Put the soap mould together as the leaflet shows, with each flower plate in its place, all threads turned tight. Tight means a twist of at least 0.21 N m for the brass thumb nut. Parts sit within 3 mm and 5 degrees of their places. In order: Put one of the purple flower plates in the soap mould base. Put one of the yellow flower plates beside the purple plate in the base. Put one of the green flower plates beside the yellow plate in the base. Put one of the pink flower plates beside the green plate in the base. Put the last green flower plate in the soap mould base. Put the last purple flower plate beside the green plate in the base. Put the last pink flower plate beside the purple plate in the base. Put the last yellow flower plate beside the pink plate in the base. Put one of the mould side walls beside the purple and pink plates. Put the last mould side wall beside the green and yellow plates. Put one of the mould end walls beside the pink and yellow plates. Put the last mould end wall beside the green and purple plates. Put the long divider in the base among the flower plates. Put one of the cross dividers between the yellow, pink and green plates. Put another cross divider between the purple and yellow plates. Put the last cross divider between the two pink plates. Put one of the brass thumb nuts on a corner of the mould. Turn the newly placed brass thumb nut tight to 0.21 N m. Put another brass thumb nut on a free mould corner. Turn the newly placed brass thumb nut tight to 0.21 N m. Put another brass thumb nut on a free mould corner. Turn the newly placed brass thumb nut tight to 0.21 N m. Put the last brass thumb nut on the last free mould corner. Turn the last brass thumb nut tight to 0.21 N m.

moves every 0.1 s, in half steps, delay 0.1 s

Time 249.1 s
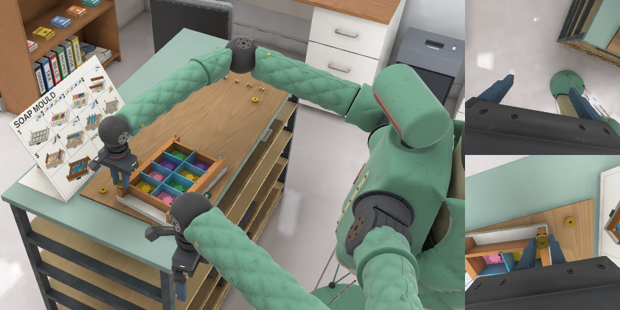C543 R428804533500600500411500546025e520738620 L489760422500600500532500595110e580705333

hold
hold
hold
R504496502500456500500
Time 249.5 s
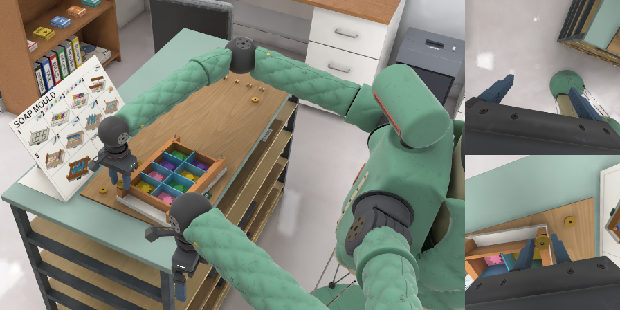C543 R428805533500600500411500546035e520738620 L489760422500600500532500595110e580705333

R504496500500410500500
R502498500500390500500
R502496500500388500500
R502496502500388500500
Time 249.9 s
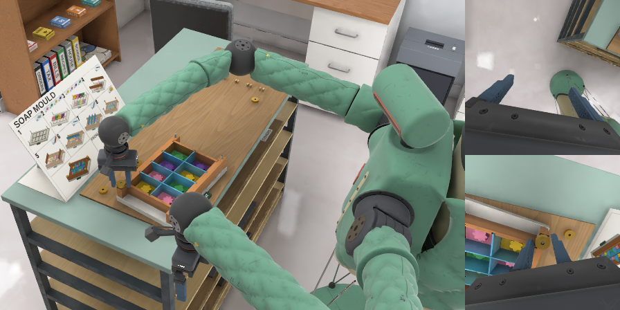C543 R428805533500600500401500488035e520740621 L489760422500600500532500595110e580705333

R504498502500386500500
R504498500500388500500
R502496500500386500500
R502496500500386500500
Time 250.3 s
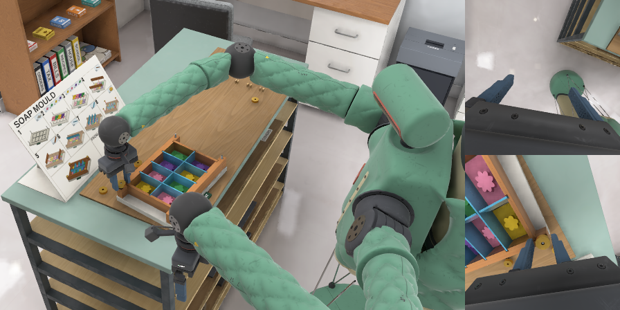C543 R429805533500600500440500420035e520743622 L489760422500600500532500595110e580705333

R502498502500386500500
R504496502500386500500
R502496502500386500500
R502496500500388500500
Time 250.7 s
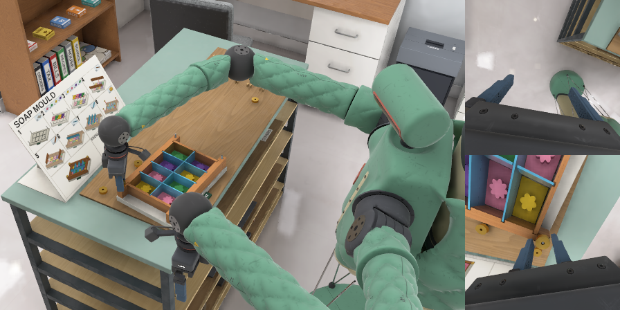C543 R429805533500600500517500401035e520746622 L489760422500600500532500595110e580705333

R502498500500386500500
R502496500500386500500e493510486
R504496500500388500500
R504496500500386500500
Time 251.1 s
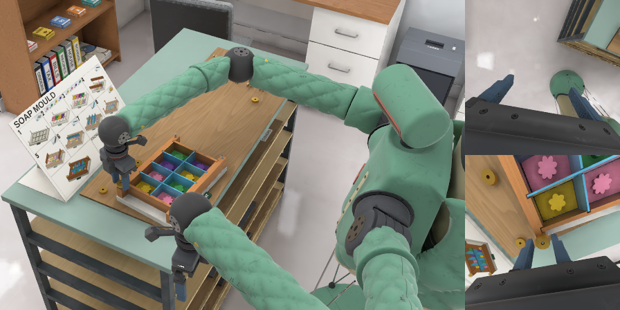C543 R428805533500600500583500444035e519748622 L489760422500600500532500595110e580705333

R504498502500386500500
R502498502500386500500
R502498502500384500500
R502496500500386500500
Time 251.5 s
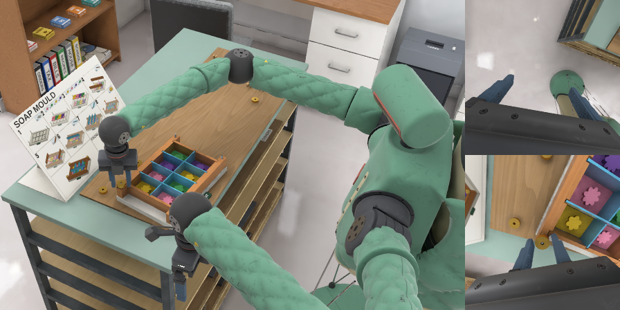C543 R428805533500600500598500521035e519749622 L489760422500600500532500595110e580705333

R502496500500386500500
R502496500500388500500
R504496502502386500500
R504496502502388500500
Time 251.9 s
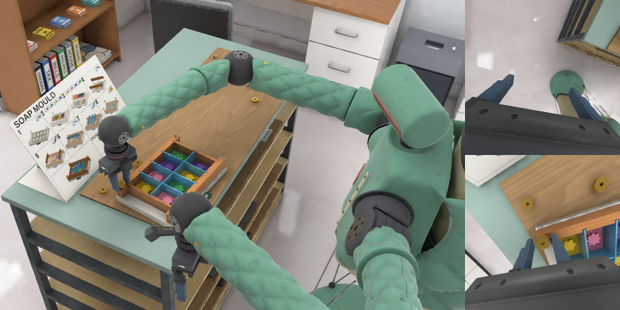C543 R428805533500600500552500586035e519751622 L489760422500600500532500595110e580705333

R502498502500388500500
R502498500500396498500
R502498502500408500465
R504496500500428500500
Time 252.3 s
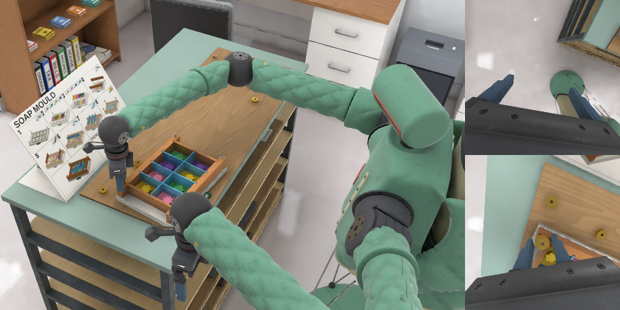C543 R428805533500600500478500598035e519752622 L489760422500600500532500595110e580705333

R504496502500452500500
R502496500500474500500
R502496500500490500500
hold
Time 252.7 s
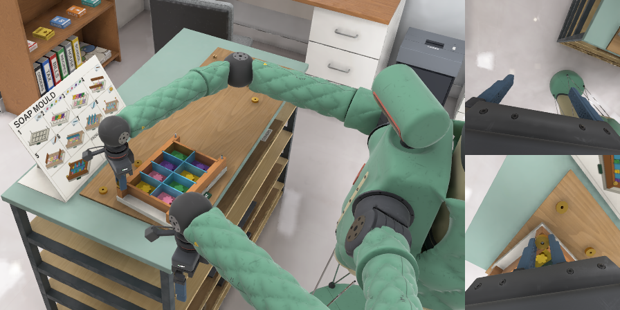C543 R428805533500600500450500587025e519753622 L489760422500600500532500595110e580705333

hold
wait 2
R502496500500546500500
R502496500500590500500e495494486
R502496500500610502500
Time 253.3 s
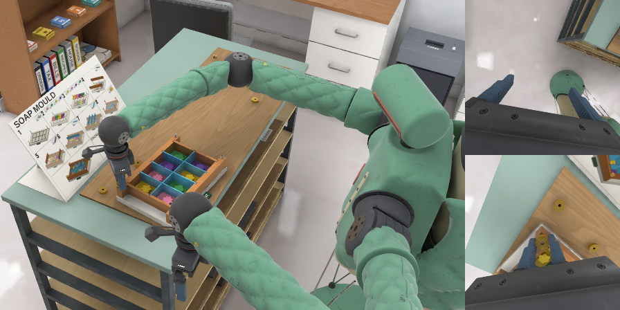C543 R428805533500600500468500595025e519753622 L489760422500600500532500595110e580705333

R502496500500612502500
R502496502500616500500
R502496502500612500500
R502496502500612502500
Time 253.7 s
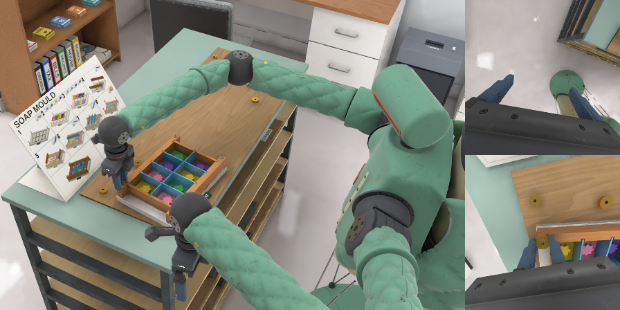C543 R428805533500600500546500589025e519751622 L489760422500600500532500595110e580705333

R502496502500616502500
R502496502500614502500
R502496502500614502500
R502496502500614502500
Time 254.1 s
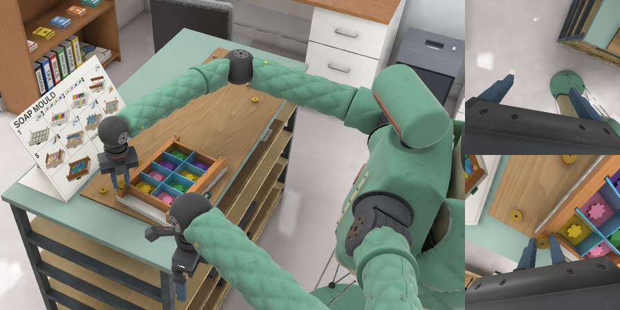C543 R428805533500600500596500528025e519750622 L489760422500600500532500595110e580705333

R502496502500614502500
R502496502500612502500
R504496502500614502500e495494488
R504496502500612502500
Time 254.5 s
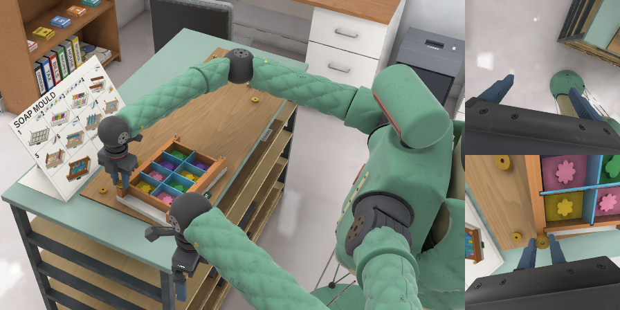C543 R428805533501600500586500450025e519749622 L489760422500600500532500595110e580705333

R504496502500614502500
R504496502502614500500
R504496502500614500500
R504496500500612500500
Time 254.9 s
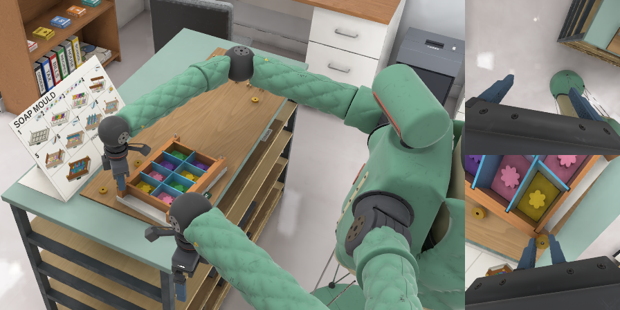C543 R428805533500600500522500403025e520747622 L489760422500600500532500595110e580705333

R504496502500612500500e495488484
R504496502500616500500
R504496500500616500500
R504496500500612500500
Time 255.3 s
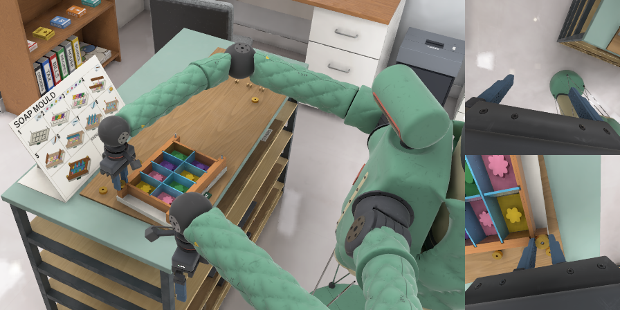C543 R428805533500600500445500416025e520744622 L489760422500600500532500595110e580705333

R504496500500614500500
R504496500500614500500
R504496500500614500500
R504496500500606500500
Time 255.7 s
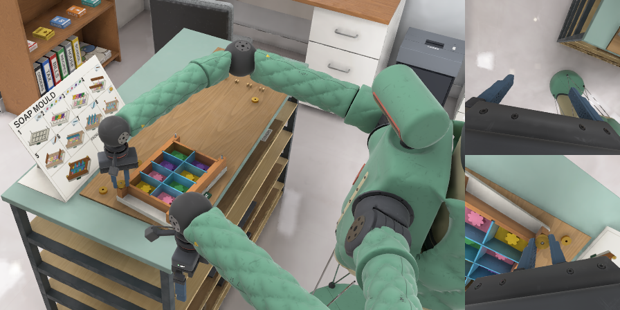C543 R428805533500600500402500481025e520741621 L489760422500600500532500595110e580705333

R504496500500592500510
R502496500500570500500
R502496500500546500500
R502496502500526500500
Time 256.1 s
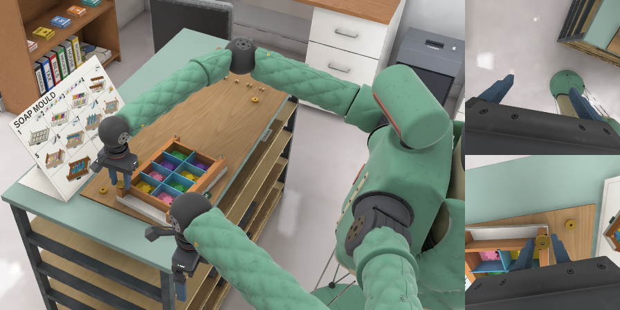C543 R428805533500600500408500540035e520739621 L489760422500600500532500595110e580705333

hold
hold
R504498502
hold
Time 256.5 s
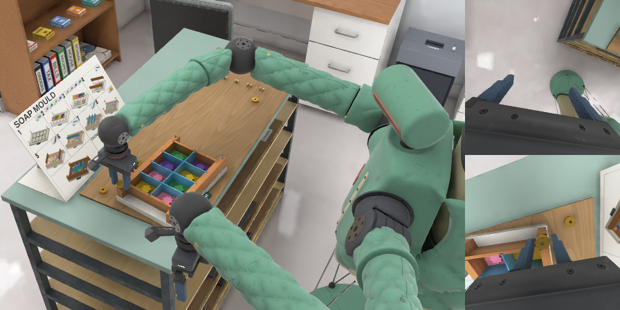C543 R428805533500600500412500547035e520738620 L489760422500600500532500595110e580705333

hold
R502496500500492500500
R502496500500456500500
R502498502500414500500
R502498502500392500500
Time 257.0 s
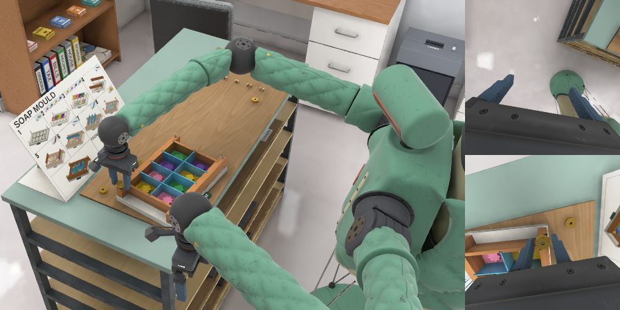C543 R428805533500600500406500535035e520739620 L489760422500600500532500595110e580705333

R502496502500386500500
R504496500500386500500
R504498500500386500500
R502496500500386500500
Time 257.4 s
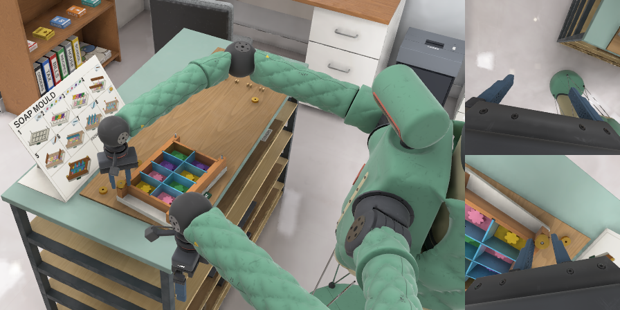C543 R428805533501600500409501459035e520742621 L489760422500600500532500595110e580705333

R502496500500386502500
R504496502500388500500
R504498502500386500500
R502496500500386500500
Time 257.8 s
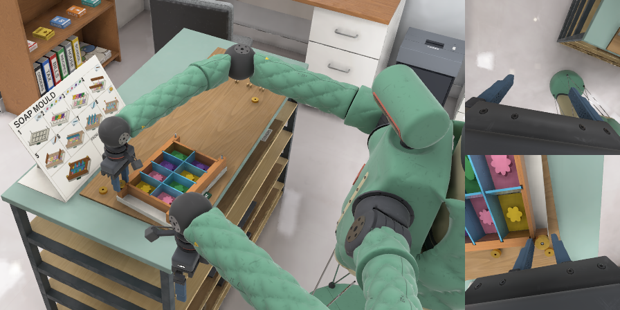C543 R429805533500600500467500406035e520745622 L489760422500600500532500595110e580705333

R502498500500386500500
R502496502500388500500e493512488
R502496502500388500500
R502496500500386500500
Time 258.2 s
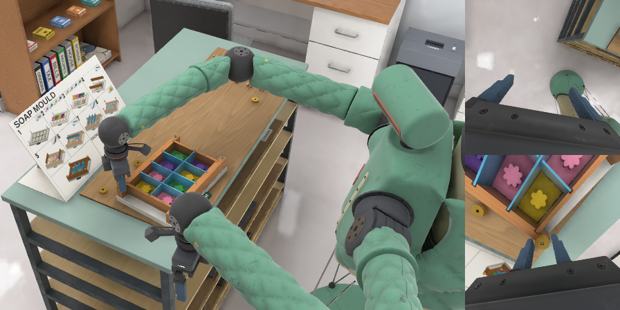C543 R428805533500600500546500411035e519747622 L489760422500600500532500595110e580705333

R504498500500388500500
R504496500500386500500
R502496502500388500500
R502498502500386500500
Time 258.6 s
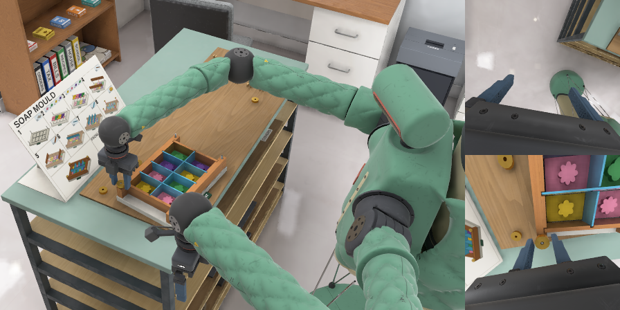C543 R428805533500600500596500471035e519749622 L489760422500600500532500595110e580705333

R502498502500388500500
R504496500500388500500
R504496500500388500500
R502496500502386500500
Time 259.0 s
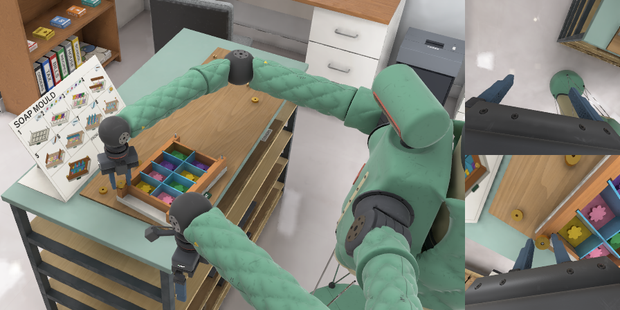C543 R428805533500600500587500550035e519751622 L489760422500600500532500595110e580705333

R502496502502388500500
R502496500500388498500
R504498502500386498500
R504498502500396500500
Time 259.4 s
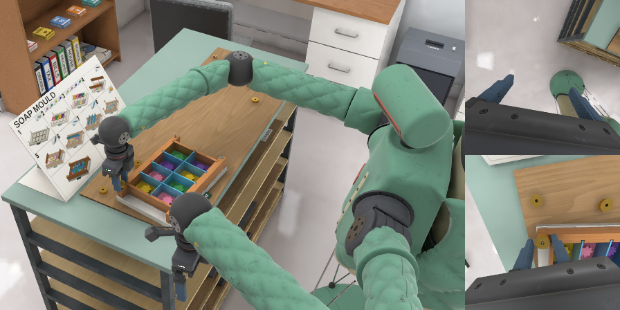C543 R428805533500600500524500597035e519752622 L489760422500600500532500595110e580705333

R502498502500408500465
R502496500500432500500
R502496500500452500500
R502496500500474500500
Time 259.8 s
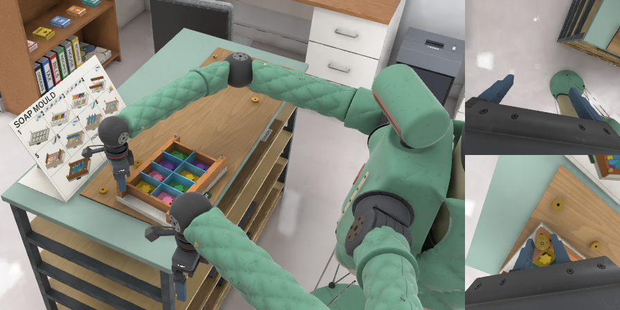C543 R428805533500600500460500592026e519753622 L489760422500600500532500595110e580705333

hold
hold
hold
hold
R504496502500544500500e495498488
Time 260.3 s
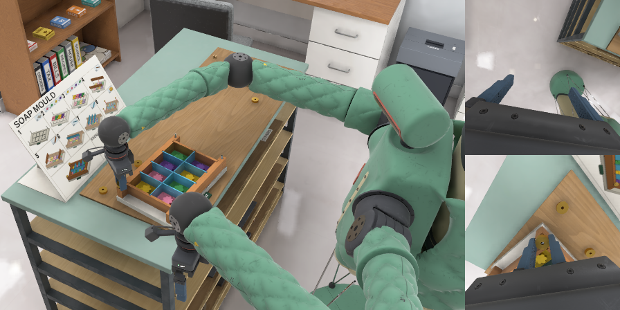C543 R428805533500600500450500586025e519753622 L489760422500600500532500595110e580705333

R504496502500590502500
R502496502500614502500
R502496500500612500500
R502496500500612500500
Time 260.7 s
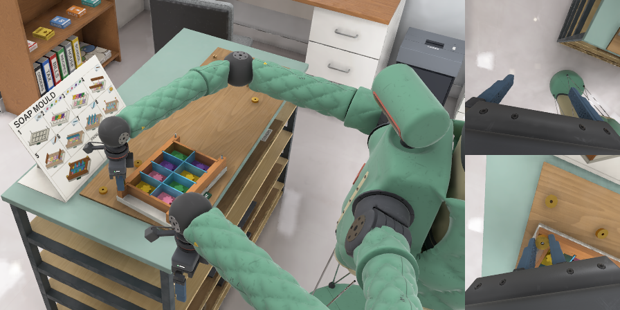C543 R428805533500600500498500600025e519752622 L489760422500600500532500595110e580705333

R502496500500614502500
R502496500500612502500
R504496502500614502500
R504496502500616502500e495494488
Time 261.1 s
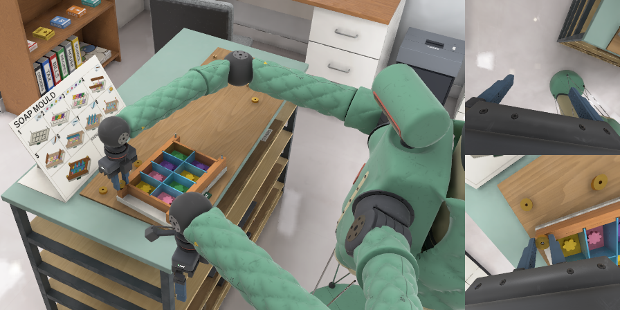C543 R428805533500600500570500571025e519751622 L489760422500600500532500595110e580705333

R502496502500614502500
R502496500500614502500
R502496500500614502500
R502496500500614502500
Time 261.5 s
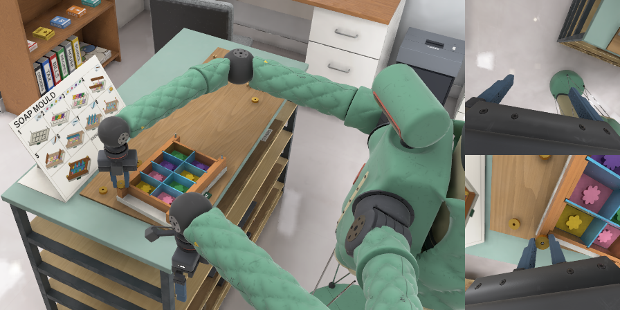C543 R428805533500600500600500498025e519749622 L489760422500600500532500595110e580705333

R502496502500612502500
R502496502500612502500
R502496502500614502500
R502496502500612502500e497490488
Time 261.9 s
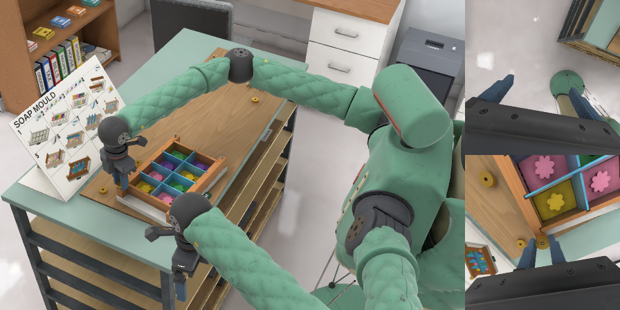C543 R428805533501600500567500426025e519748622 L489760422500600500532500595110e580705333

R502496500500612502500
R502496500502614502500
R502496500502614502500
R504496502500612502500
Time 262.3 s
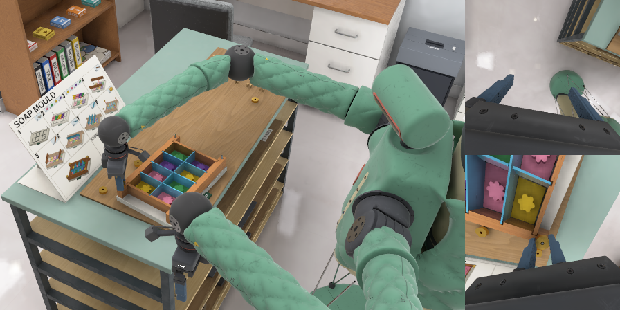C543 R428805533500600500493500400025e520745622 L489760422500600500532500595110e580705333

R504496502500614500500
R504496502500614500500
R502496500500616500500
R502496500500614500500
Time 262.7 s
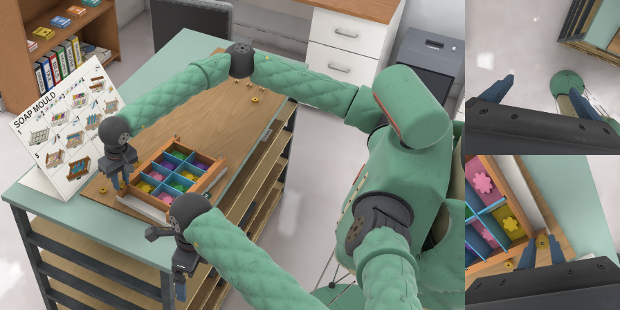C543 R428805533500600500424500436025e520743622 L489760422500600500532500595110e580705333

R502496500500614500500
R504496502500606500500
R504496502500594500510
R504496502500570500500
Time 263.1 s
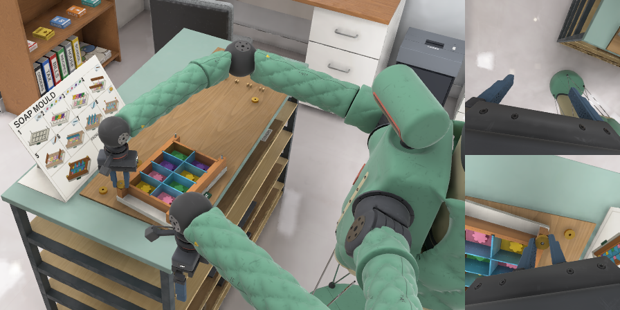C543 R428805533500600500400500509025e520741621 L489760422500600500532500595110e580705333

R502496500500546500500
R502496500500526500500
hold
hold
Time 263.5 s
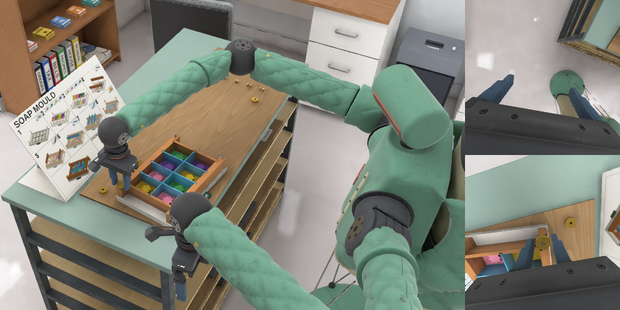C543 R428805533500600500411500545035e520740621 L489760422500600500532500595110e580705333

hold
R504498502
hold
hold
R502496502500494502500
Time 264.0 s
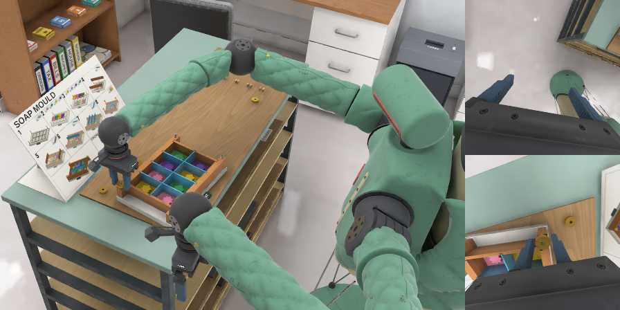C543 R429805533500600500411500546035e520740621 L489760422500600500532500595110e580705333

R502496502500456502500
R502496500500414500500
R502496500500392498500
R502498500500388500500
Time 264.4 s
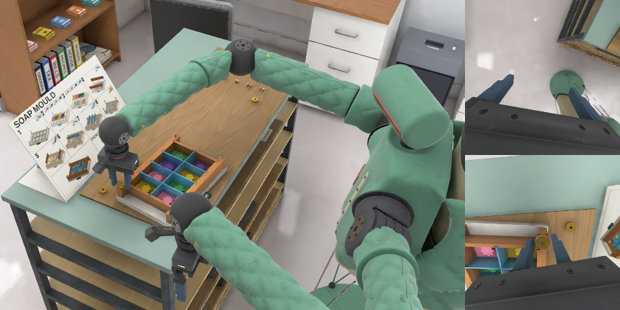C543 R428805533500600500402500518035e520741621 L489760422500600500532500595110e580705333

R504498502500386500500
R504498502500384500500e492516490
R502496500500386500500
R502496500500388500500
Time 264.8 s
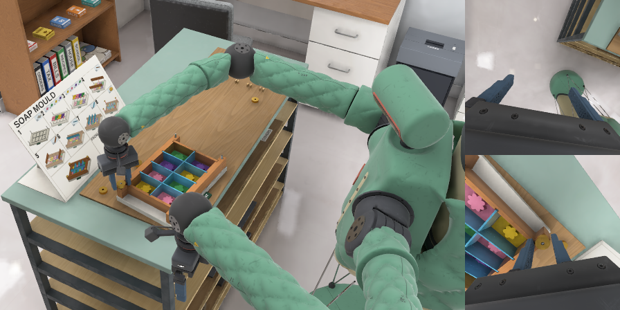C543 R428805533500600500419500441035e520744622 L489760422500600500532500595110e580705333

R504498500500386500500
R502496502500388500500
R502496502500386500500
R504496502500384500500
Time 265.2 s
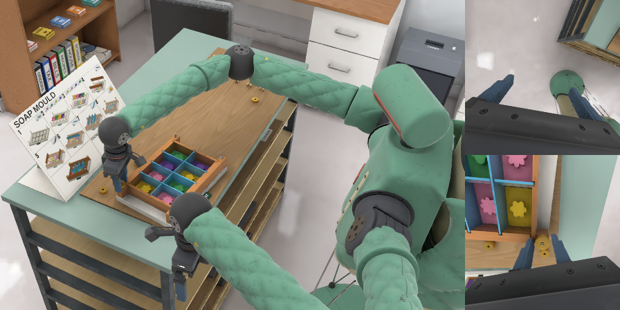C543 R428805533500600500486500401035e519746622 L489760422500600500532500595110e580705333

R504498500500386500500
R502496500500388500500
R502496500500388500500
R502496502500388500500
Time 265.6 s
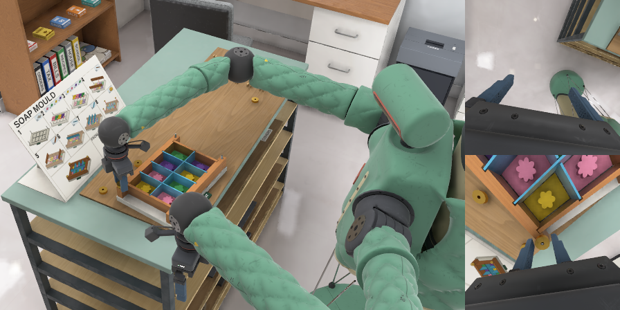C543 R428805533500600501563500422035e519748622 L489760422500600500532500595110e580705333

R504498502500386500500
R504498502500386500500
R502498500500388500500
R502496500500386500500
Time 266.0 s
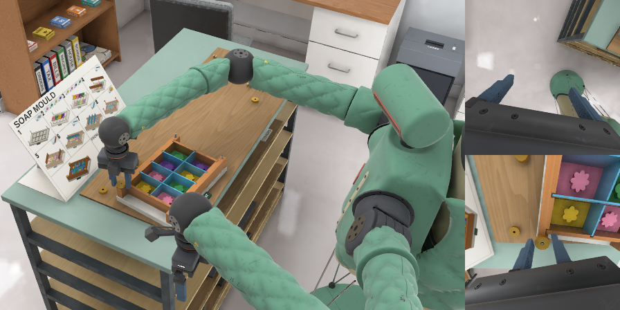C543 R429805533500600500600500491035e519750622 L489760422500600500532500595110e580705333

R502496500500386500500
R502496502500388500500
R502496502500384500500
R504496502500386498500
